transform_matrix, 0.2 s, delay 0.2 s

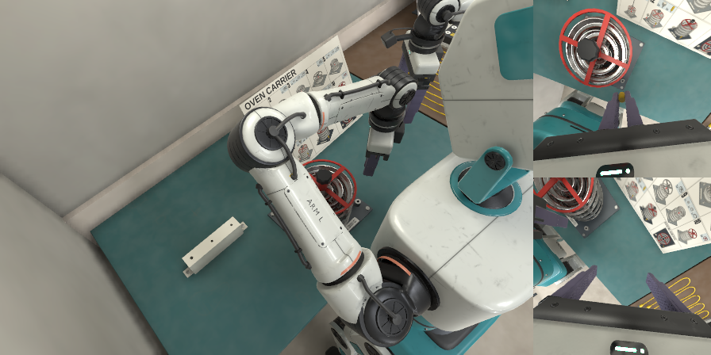R 372 -224 261, 0 0 -100, 78 -62 0, 116. L 297 -39 204, 0 1 -100, 62 -78 -1, 14. Base. Camera 31 403 895, 49 -27 -83, -58 -81 -8
right matrix: 0.621 0.784 0.003 0.372 0.784 -0.621 0.001 -0.224 0.002 0.002 -1.000 0.261; gripper: 0.116
left matrix: 0.784 0.621 -0.004 0.297 0.621 -0.784 0.008 -0.039 0.002 -0.009 -1.000 0.204; gripper: 0.014
base: 0.000 0.000 0.000

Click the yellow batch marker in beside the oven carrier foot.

right matrix: 0.621 0.784 0.003 0.372 0.784 -0.621 0.001 -0.224 0.003 0.001 -1.000 0.261
left matrix: 0.785 0.619 -0.003 0.298 0.619 -0.785 0.000 -0.040 -0.002 -0.002 -1.000 0.115; gripper: 0.001
